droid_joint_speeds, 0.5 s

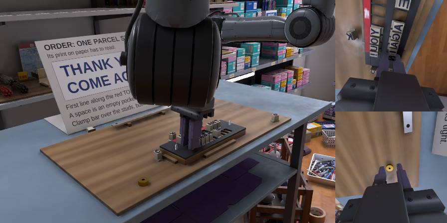R joints 2 -2 4 90 -42 -93 -51, 430 -206 877, 0 0 -100, 100 -3 0, 28. L joints -12 19 -44 108 -30 -88 -15, 212 69 849, 3 6 -100, -100 2 -2, 15. Torso joints 595. Base. Camera -245 574 1177, 68 -65 -34, -70 -72 -3

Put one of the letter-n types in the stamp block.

[0.00, 0.00, 0.00, 0.00, 0.00, 0.00, 0.00, 0.70, -0.13, -0.07, 0.21, 0.01, -0.07, 0.08, -0.14, 0.70, 0.000, 0.000, 0.000, 0.000]
